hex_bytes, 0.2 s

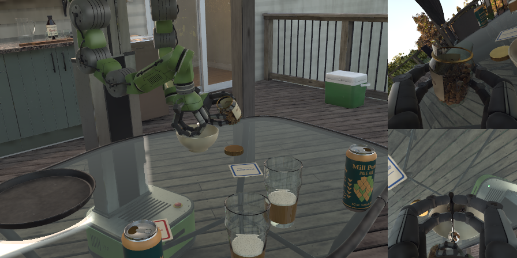R -28 438 1195, 9 99 6, -93 6 37, 4, tips 18 -11 131, 18 9 130, -18 9 131, -18 -9 131. L 110 422 1390, 83 14 -54, -51 58 -63, 66, tips 19 41 146, 18 -41 146, -18 -42 146, -18 40 146. Camera 518, -2 33 94, 100 5 0

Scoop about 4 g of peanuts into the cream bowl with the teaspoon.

8097FB7FC8067EB7ECFF8800800800800800800800800800800800800800800800800800800978800800800800800800800800800800800800
